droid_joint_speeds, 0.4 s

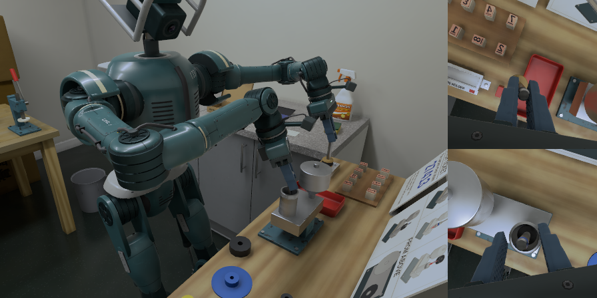R joints 90 18 -83 103 -108 82 54, 466 37 182, 35 22 -91, 53 -85 0, 39. L joints 84 67 -71 120 -106 92 59, 462 299 206, 39 7 -92, 16 -99 -1, 11. Torso joints 442. Base. Camera 738 -570 573, -56 71 -43, 78 62 1

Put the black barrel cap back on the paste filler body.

[0.19, 0.13, 0.20, 0.14, 0.33, 0.20, -0.23, 0.52, 0.00, 0.00, 0.00, 0.00, 0.00, 0.00, 0.00, 1.00, 0.000, 0.000, 0.000, 0.000]
